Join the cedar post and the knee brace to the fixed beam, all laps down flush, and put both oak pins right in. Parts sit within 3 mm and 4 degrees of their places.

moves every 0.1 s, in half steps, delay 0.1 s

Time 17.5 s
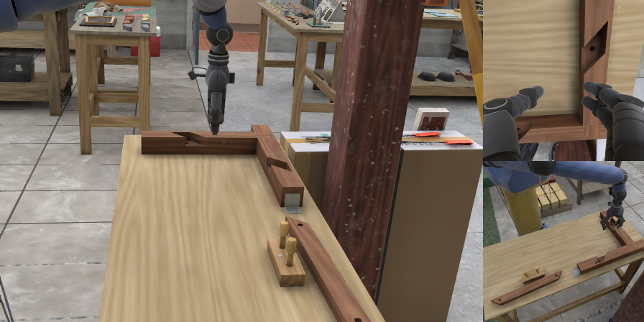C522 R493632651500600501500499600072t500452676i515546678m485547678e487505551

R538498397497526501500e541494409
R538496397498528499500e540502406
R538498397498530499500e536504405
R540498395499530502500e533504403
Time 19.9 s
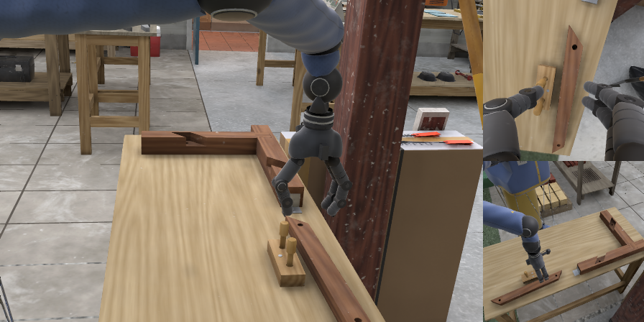C522 R547632518500600500597500525072t500452676i515546678m485547678e499510430

R534508406e479516447
R531512418e481514457
R522510438
R517506455
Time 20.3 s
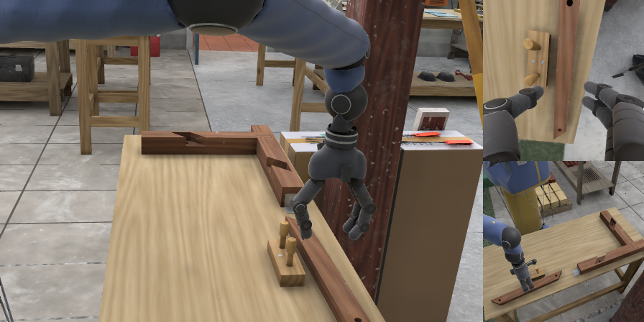C522 R555634499500600500598500520072t500452676i515546678m485547678e494512418

R507502479
R501500494
hold
hold
hold
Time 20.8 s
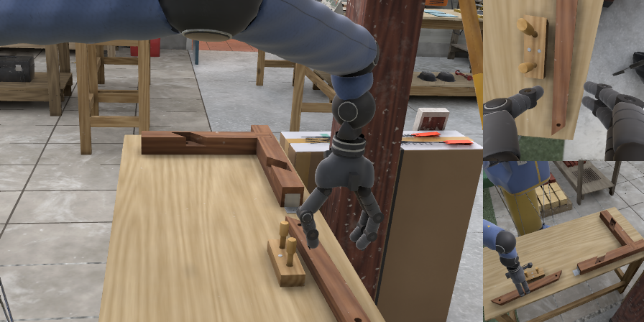C522 R557636494500600499598500520072t500452676i515546678m485547678e493513415

hold
R497494503
R498494504
hold
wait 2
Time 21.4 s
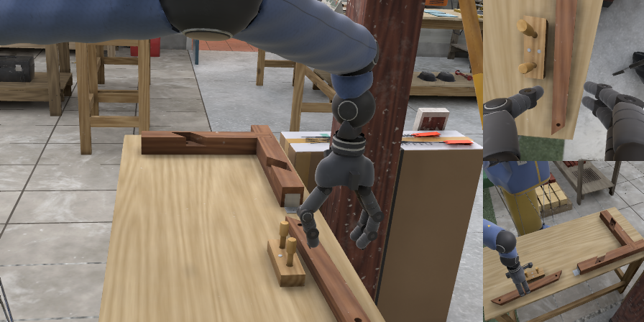C522 R557635494500600499598500520072t500452676i515546678m485547678e493513415

R495514502t500505500i500495500m500495500
R495534502
R493556501502500501500t500505500i500495500m500495500e508528506
R493566501t500505500i500496500m500495500e509528508
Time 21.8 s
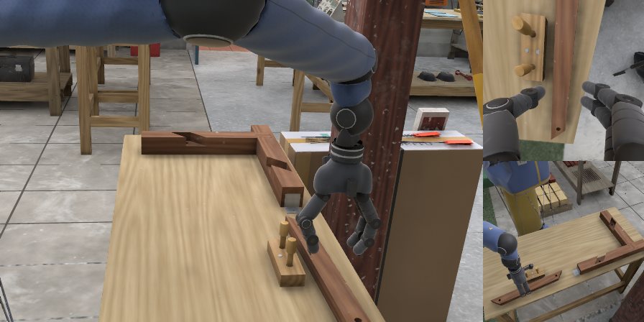C522 R556640495500600499598500520064t500456676i515542678m485543678e493515416

R493562501t500507499i500494499m500495499
R493554501t500502500i500498500m500497500
R494538499t500507499i500494499m500494499
R496526500t500499501i500501501m500500501e504532500
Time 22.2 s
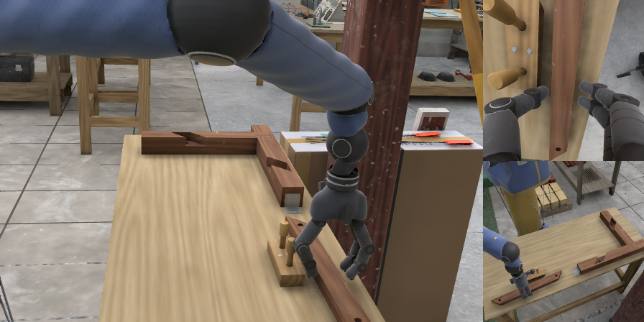C522 R556654495500600499598501520054t500462676i515538678m485538677e495520417

R496512500t500496501
hold
Rt500492502i500501500
Rt500491502
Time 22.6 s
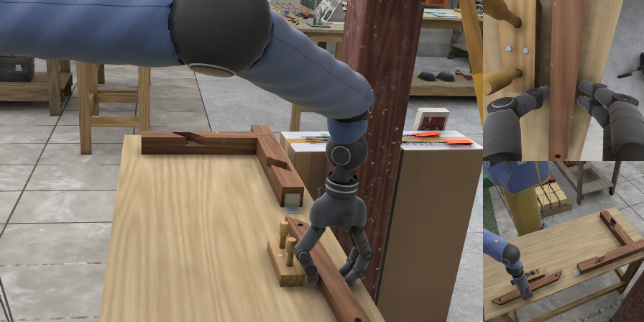C522 R556656495499600500598501520051t500465676i515538678m485538678e496524417

Rt500496502i500495500m500495500
Rt500498501i500487500m500488500
Rm500488500
Rt500506499i500497499m500497499
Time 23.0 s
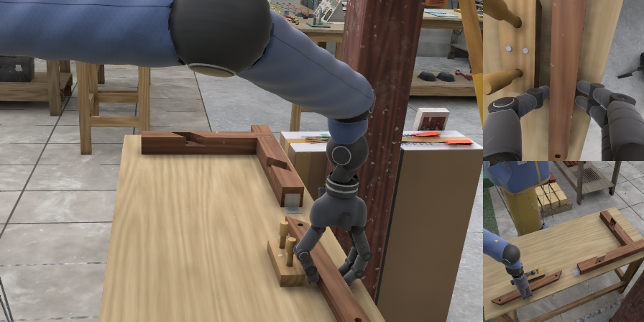C522 R556656495499600500598501520044t500465676i515531679m485531678e496524417

Rt500517495i500493497m500493497
Rt500529489i500484493m500485493
R497496501t500529489i500480493m500481493
R499480502t500530488i500476492m500476492
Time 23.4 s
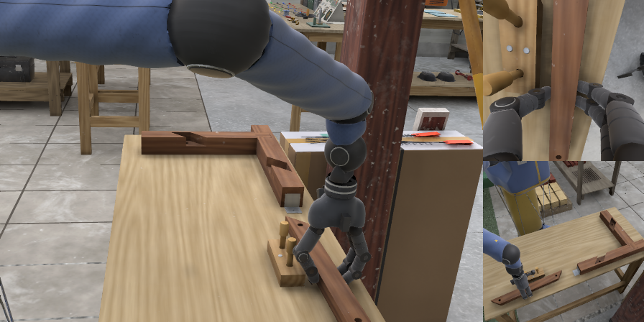C522 R555657495500600500598500520038t500470675i515530677m485530677e496524417

R499458502
R497434501t500529489
R496420500e491470492
R497424501e492470494
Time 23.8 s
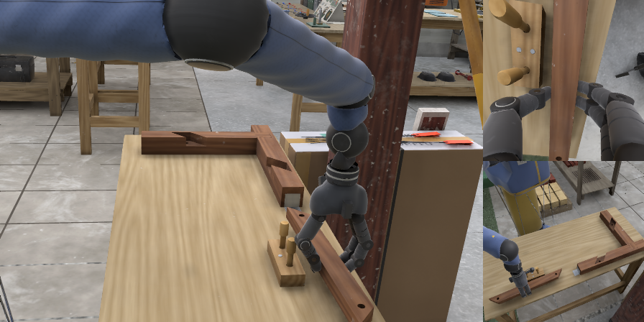C522 R555647495500600500598500520038t500470675i515530677m485530677e494521415

R497438501e494478498
R498464504
R497486501
hold
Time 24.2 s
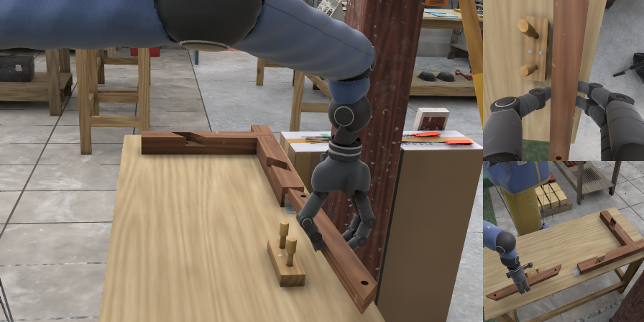C522 R555638495500600500598500520038t500470675i515530677m485530677e492516413

hold
R492482518
R486470538
R480464563500496500500
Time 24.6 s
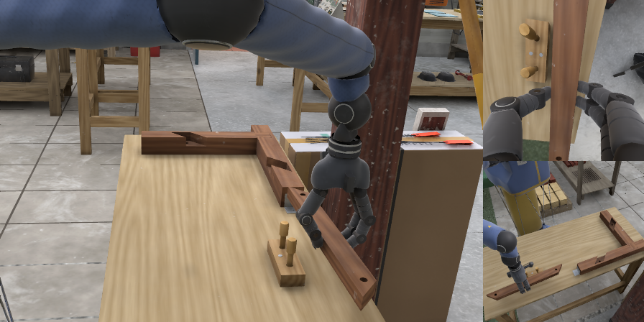C522 R555637496500600500598500520038t500470675i515530677m485530677e493516414

R474468580499492502500e525484554
R469476598497488503500e531478574
R466486605497484503500e534486584
R464494609498482504500e533494586
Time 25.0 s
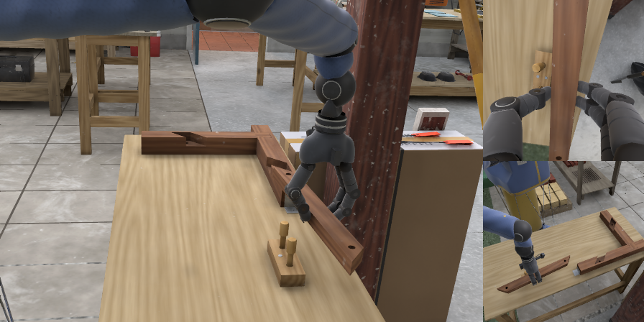C522 R549631515499600498596501527038t500470675i515530677m485530677e497511425

R464494609498482504500e531496590
R464494609498482504500e529496595
R464496611498480504500e526498598
R465496611498478504500e522496601
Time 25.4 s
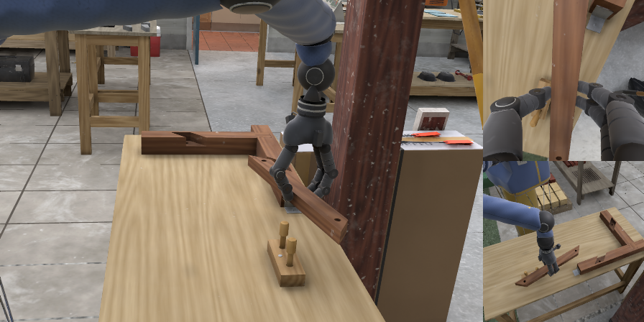C522 R542631537497600496592505540038t500470675i515530677m485530677e503509444

R465496611498478504500e519500602
R466494610498478504500e516502605
R464496609498478506500e510496609
R464496609499478506500e501476620
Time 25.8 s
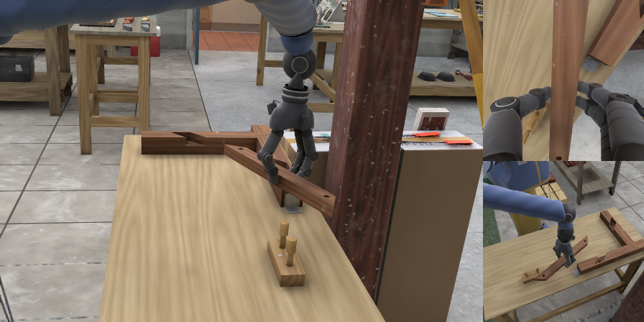C522 R535630561495600493584508554038t500470675i515530677m485530677e507508467

R464496609500478504500e495474619
R464494609500478504500e493492617
R464494609500480504500e492506614
R466496610500482504500e488510615
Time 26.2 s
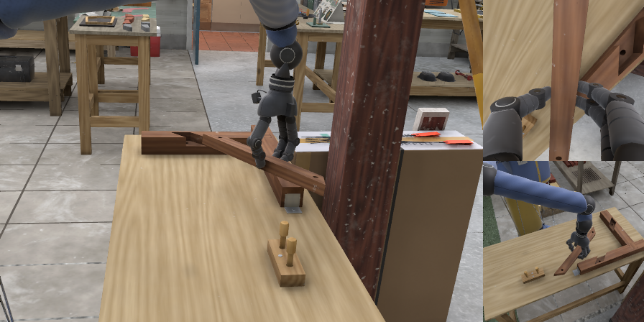C522 R527631584492599491573513567038t500470675i515530677m485530677e506503492

R464496609500482504500
R464496609499482502500
R464496609499484502500e473512615
R464496609501488503500e468514615
